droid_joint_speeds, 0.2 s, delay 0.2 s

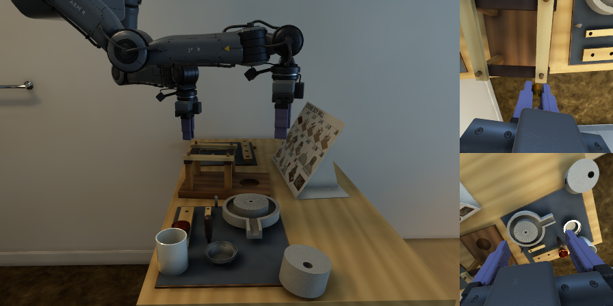R joints 39 -8 -10 58 2 -98 10, 631 -120 314, 0 0 -100, 0 -100 0, 94. L joints -15 7 -27 114 -7 -98 35, 296 93 218, 0 0 -100, 0 -100 0, 16. Torso joints 720. Base. Camera 700 -951 528, -23 92 -32, 97 24 -1

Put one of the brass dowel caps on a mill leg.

[0.00, 0.00, 0.00, 0.00, 0.00, 0.00, 0.00, 0.00, 0.02, 0.01, -0.02, -0.11, 0.01, 0.10, 0.02, 1.00, 0.000, 0.000, 0.000, 0.00]
